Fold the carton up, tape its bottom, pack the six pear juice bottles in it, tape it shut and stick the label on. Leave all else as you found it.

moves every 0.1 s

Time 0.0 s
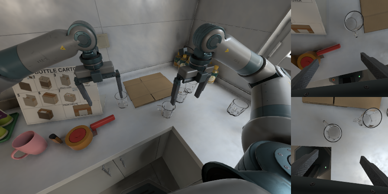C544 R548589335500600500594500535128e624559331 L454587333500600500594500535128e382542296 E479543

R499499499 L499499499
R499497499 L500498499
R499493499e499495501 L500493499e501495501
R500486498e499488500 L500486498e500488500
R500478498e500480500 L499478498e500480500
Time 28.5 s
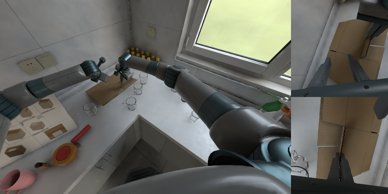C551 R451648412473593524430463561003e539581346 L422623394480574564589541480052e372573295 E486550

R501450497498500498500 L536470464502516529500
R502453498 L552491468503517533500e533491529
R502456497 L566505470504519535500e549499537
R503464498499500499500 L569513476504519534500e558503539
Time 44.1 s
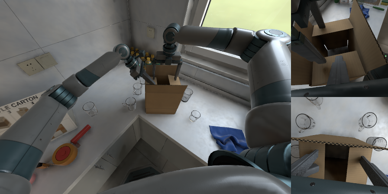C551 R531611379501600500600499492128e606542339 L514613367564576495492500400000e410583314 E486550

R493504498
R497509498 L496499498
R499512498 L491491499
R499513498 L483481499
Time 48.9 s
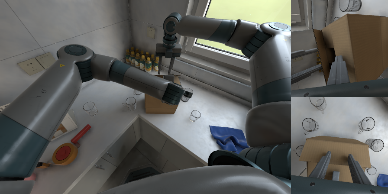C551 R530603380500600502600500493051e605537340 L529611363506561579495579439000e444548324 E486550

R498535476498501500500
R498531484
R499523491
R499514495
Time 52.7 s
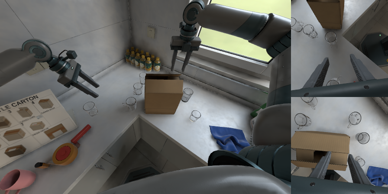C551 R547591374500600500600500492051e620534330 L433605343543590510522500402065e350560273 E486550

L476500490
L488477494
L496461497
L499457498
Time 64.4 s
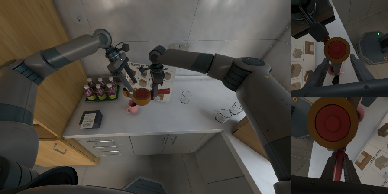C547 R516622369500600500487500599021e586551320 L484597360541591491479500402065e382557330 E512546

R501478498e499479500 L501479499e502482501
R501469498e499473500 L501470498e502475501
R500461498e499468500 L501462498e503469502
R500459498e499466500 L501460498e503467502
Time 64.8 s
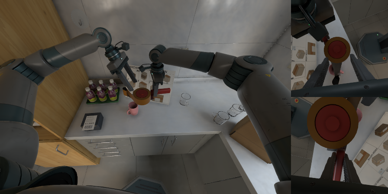C547 R516621369500600500487500599021e586550320 L484595360542591491479500402065e382557330 E512546

R501461498e498468500 L501462498e503467501
R501464498e498469500 L501466498e503468501
R501465498e498470500 L501467498e503468501
R501466498e499471500 L501468498e502470501
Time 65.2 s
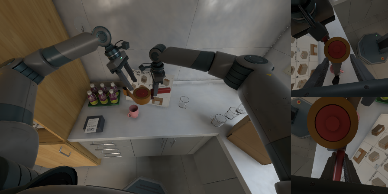C547 R516620369500600499487501599021e586549320 L484594360541591491479500402065e382556330 E512546

R500468498e498472501 L501469498e502471501
R500474498e498475501 L501475498e501473500
R500482498 L501483498
hold
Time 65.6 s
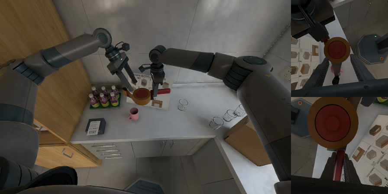C547 R516622369500600500487500599021e586550321 L484596360541591491479500402065e382557330 E512546

hold
hold
hold
R501497498
L501498498
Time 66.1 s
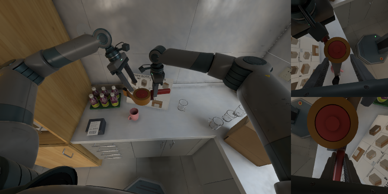C547 R516622369500600500487500599021e586549320 L484596360541591491479500402065e382556330 E512546

hold
B502499495
B507496485
B513492472
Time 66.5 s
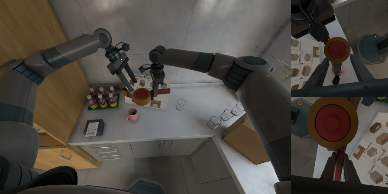C547 R516622370501600500487500599021e586549322 L484596361542590491479500402065e382556330 E512546

B519489459
B524485447
B528482438
B531480431
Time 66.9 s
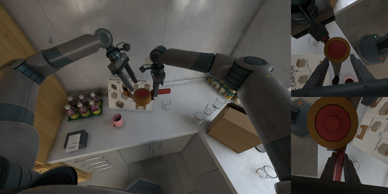C547 R517622369500600499487501599021e583550321 L485596360541591491479500402065e379556326 E512546

B533479425
B534477421
B534477420
B534477422
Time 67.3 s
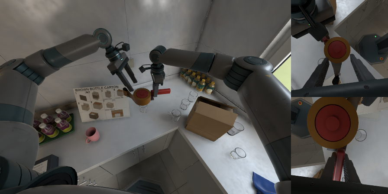C547 R516622369500600500487500599021e582549321 L484596360541591491479500402065e378556325 E512546

B533479426
B530480432
B526483440
B522486450
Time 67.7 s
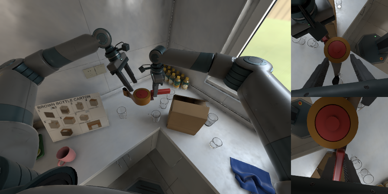C547 R515622369500600499487501599021e582549320 L483596360541591490479499402065e378556326 E512546

B517490461
B511493474
B505497488
hold
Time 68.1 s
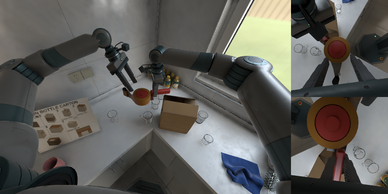C547 R515622369500600499487500599021e585549320 L483596360541591491479499402065e380556329 E512546

hold
hold
hold
hold
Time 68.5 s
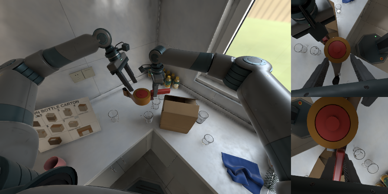C547 R516622369500600500487500599021e586549321 L484596360542591491479500402065e382556330 E512546

hold
hold
hold
hold
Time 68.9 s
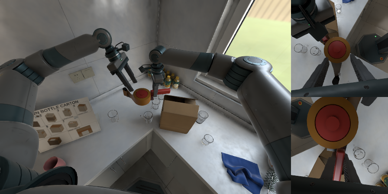C547 R516622369500600500487500599021e586549320 L484596360541591491479500402065e382556330 E512546

hold
hold
hold
R506488500501501501500
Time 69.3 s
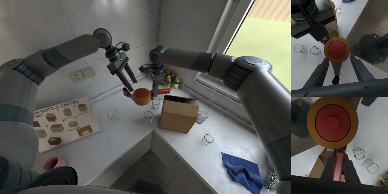C547 R516622369500600500487500599021e586549320 L484596360541591491479500402065e382556330 E512546

R511477503503502501500
R521457507507503500500
R530441510509504500500
R539429512512506500500e530458487
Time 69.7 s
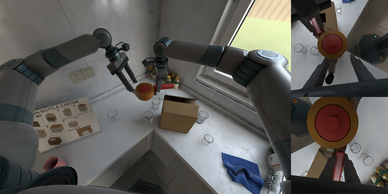C547 R522610372501600507490493599021e591544319 L484596360541591491479500402065e382556330 E512546

R545423514513507500500 L503499498
R549423515515507499500 L512503499500500499500
R557422517516509500500 L519513500499499500500
R568426518517511498500 L538522504498498499500
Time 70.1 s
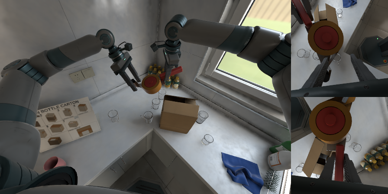C547 R533589376504597522493478597024e600531314 L491596361546588492476503403068e384557332 E512546

R577426518519512497500e545463468 L554533507497497499504
R584429516520512496500e549466463 L569541508496497499500
R586430514523513496500 L578546507495497500504
R590436511526513496500 L581550507494497500500e572527526
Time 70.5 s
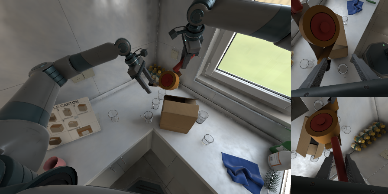C547 R557570381514591540499460592028e613520304 L512605364551585490477503403074e398564339 E512546

R589444508527511495500 L585548506494498499500e576526523
R588464498526508492500 L588539509497499496503
R591474495526506489500 L581539509498499495500
R590483489526503487500 L559545506
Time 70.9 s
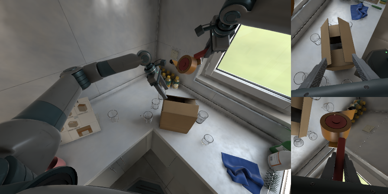C547 R584558382525574562501436576022e630518289 L537619367554583487477499403077e419572345 E512546

R589490485525501485500e557523442 L535550503500499497494
R586499479524499482500e556530438 L514552501
R582506475523497480500e553537434 L504550499501499499473
R575518470521495479500e550545430 L500542499
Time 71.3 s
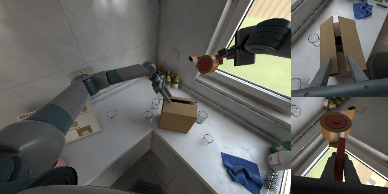C547 R611558376537549579486419557022e648526270 L543634368556582487478500403048e426581344 E512546

R569529468520493478500e544552428 L499536498500499500490
R560543467517491478500e537554428 L499527499
R551552468515490478500e528555433 L499520499
R541561468512490478500e522551439 L499513499
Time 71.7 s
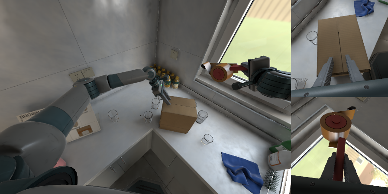C547 R630571367538525589463416539022e661542248 L543640369556582488478500402038e427585343 E512546

R533567470510489479500e514546447 Le504504499
R526573472508489480500e508539458
R521576474507489481500e504535469
R516578475505489483500e501532479
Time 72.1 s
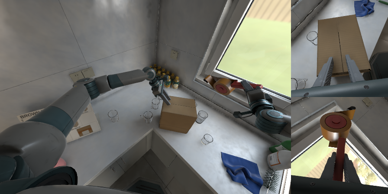C546 R639594359532508595442423526022e665555233 L543640370557581488478500402038e427586344 E512546

R512579477504490484500e499529491
R503577482503491486500
R494571487502493489500
R485556494501495493500
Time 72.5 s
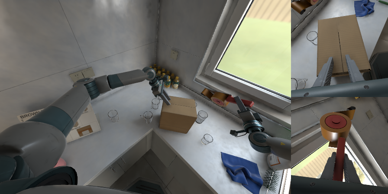C546 R641618354523502597430431518022e664565232 L543641370557581488478500402038e427586344 E512546

R482540498
R485522501
hold
hold
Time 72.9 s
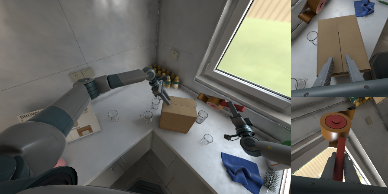C547 R637626354522502598428433517022e663570237 L543641370557581488478500402038e427586343 E512546

hold
R499498499502500500500
R499498500503500500500
hold
